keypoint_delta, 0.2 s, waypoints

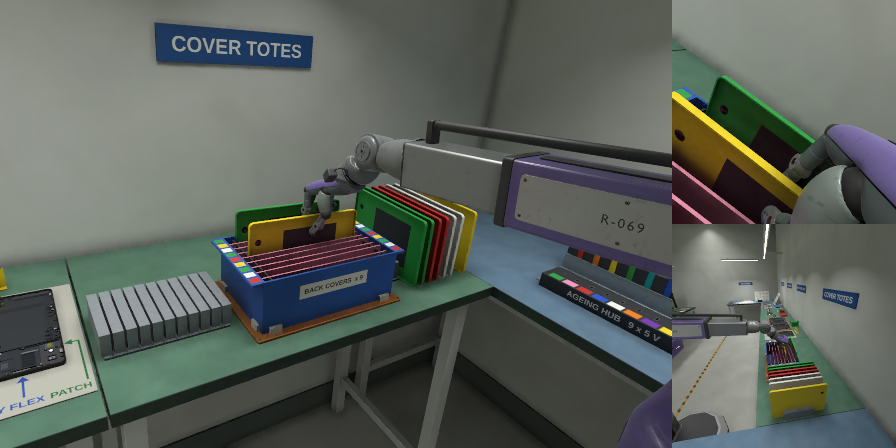R -19 392 920, -17 98 -6, -62 -6 78, 8, tips 18 36 121, 22 59 122, 6 58 122, -8 29 65, -18 31 58. Base. Camera 539, 3 38 92, 100 -9 0

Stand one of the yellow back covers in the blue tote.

R500500499503501497498500504t498499501i501501500m500502501r499501509l500500506 B500500500
